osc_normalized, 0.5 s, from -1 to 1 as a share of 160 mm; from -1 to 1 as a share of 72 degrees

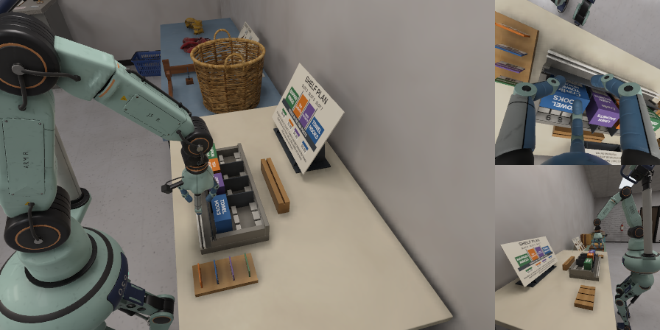R 305 144 159, -10 6 -99, -5 100 6, 46, tips 0 -30 147, 27 16 147, -28 16 147. Base. Camera 439 -450 821, 2 75 -66, 100 -5 -3

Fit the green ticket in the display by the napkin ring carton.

[0.391, -0.403, -0.113, -0.040, -0.029, -0.592, 0.70, 0.000, 0.053, -0.006, -0.051, -0.031, -0.005, 0.052, -0.030, -0.005, 0.000, 0.000, 0.000]
